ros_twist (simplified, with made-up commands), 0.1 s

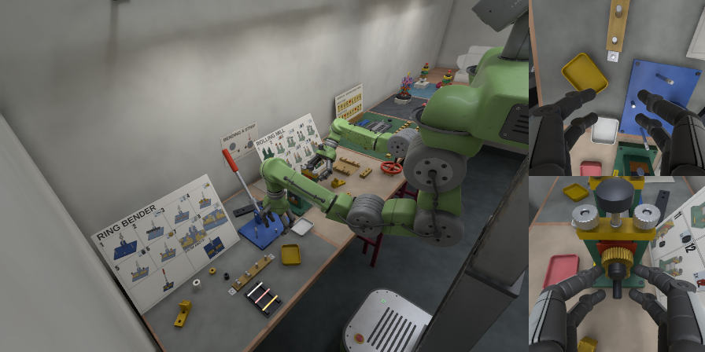R 571 -67 94, -2 70 -71, 100 3 0, 41, tips 18 -26 147, 18 30 147, -18 24 146, -18 -24 146. L 480 301 110, 0 0 -100, 99 13 0, 54, tips 19 34 147, 18 -35 146, -18 -34 146, -18 34 147. Base. Camera -21 799 841, 61 -55 -58, -71 -71 -7

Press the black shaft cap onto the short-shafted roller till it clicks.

right_twist: {linear: {x: 0.000, y: 0.000, z: 0.000}, angular: {x: 0.00, y: 0.00, z: 0.00}}
right_gripper: {position: 0.037}
right_thumb: {thumb_x: 0.000, thumb_y: 0.000, thumb_z: 0.000}
right_index: {index_x: 0.000, index_y: 0.000, index_z: 0.000}
right_middle: {middle_x: 0.000, middle_y: 0.000, middle_z: 0.000}
right_ring: {ring_x: 0.000, ring_y: 0.000, ring_z: 0.000}
left_twist: {linear: {x: 0.000, y: 0.000, z: 0.000}, angular: {x: 0.00, y: 0.00, z: 0.00}}
left_gripper: {position: 0.054}
left_thumb: {thumb_x: 0.000, thumb_y: 0.000, thumb_z: 0.000}
left_index: {index_x: 0.000, index_y: 0.000, index_z: 0.000}
left_middle: {middle_x: 0.000, middle_y: 0.000, middle_z: 0.000}
left_ring: {ring_x: 0.000, ring_y: 0.000, ring_z: 0.000}
cmd_vel: {linear: {x: 0.000, y: 0.000}, angular: {z: 0.00}}
